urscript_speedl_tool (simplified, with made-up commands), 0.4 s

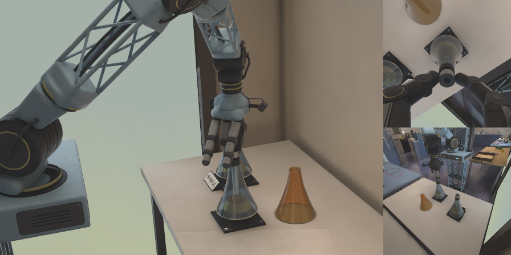R 75 672 1548, 0 100 0, -44 0 -90, 25, tips 0 -25 176, 30 125 157, 0 23 178, -30 125 157. Base. Camera 902, -2 36 93, 100 7 0

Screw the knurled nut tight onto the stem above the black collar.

speedl(in_tool([-0.003, -0.001, 0.001, 0.00, -0.01, 1.31]), a=5)
rq_move(245)
set_thumb([0.000, 0.053, -0.022])
set_index([0.000, -0.015, 0.013])
set_middle([0.000, -0.078, -0.035])
set_ring([0.000, -0.015, 0.012])
set_base([0.000, 0.000, 0.000])
